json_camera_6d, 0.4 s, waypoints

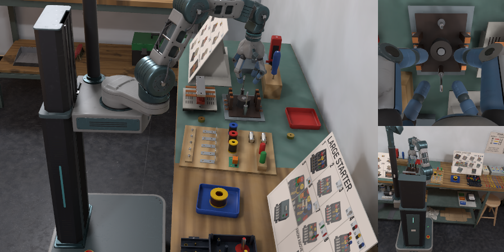R 230 -196 1879, -6 83 55, -71 -43 56, 61, tips 0 -40 157, 40 0 157, 0 40 157, -40 0 157. Base. Camera 1017, 6 -83 -55
{"arm": {"position": [0.230, -0.196, 1.879], "rotation": [-0.703, 0.356, -0.615, -0.708, -0.428, 0.562], "gripper": 0.061, "thumb": [0.000, -0.040, 0.157], "index": [0.040, 0.000, 0.157], "middle": [0.000, 0.040, 0.157], "ring": [-0.040, 0.000, 0.157]}, "base": [0.000, 0.000, 0.000]}

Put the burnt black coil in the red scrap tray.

{"arm": {"position": [0.224, -0.117, 1.932], "rotation": [-0.704, 0.355, -0.616, -0.708, -0.428, 0.562], "gripper": 0.061, "thumb": [0.000, -0.040, 0.157], "index": [0.040, 0.000, 0.157], "middle": [0.000, 0.040, 0.157], "ring": [-0.040, 0.000, 0.157]}, "base": [0.000, 0.000, 0.000]}
